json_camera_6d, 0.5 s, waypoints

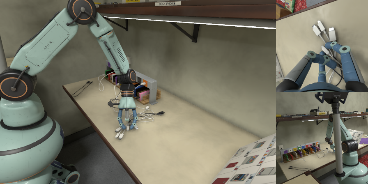R -53 174 778, 1 100 -7, -2 7 100, 30, tips 0 29 103, 16 9 147, -19 11 148. Base. Camera 536, 1 -89 -46
{"arm": {"position": [-0.053, 0.174, 0.778], "rotation": [-1.000, 0.012, -0.021, -0.020, 0.065, 0.998], "gripper": 0.030, "thumb": [0.000, 0.029, 0.103], "index": [0.016, 0.009, 0.147], "middle": [-0.019, 0.011, 0.148]}, "base": [0.000, 0.000, 0.000]}

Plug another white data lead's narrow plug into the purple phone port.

{"arm": {"position": [-0.053, 0.178, 0.779], "rotation": [-1.000, 0.006, -0.023, -0.023, 0.068, 0.997], "gripper": 0.030, "thumb": [0.000, 0.030, 0.103], "index": [0.016, 0.009, 0.147], "middle": [-0.018, 0.012, 0.147]}, "base": [0.000, 0.000, 0.000]}
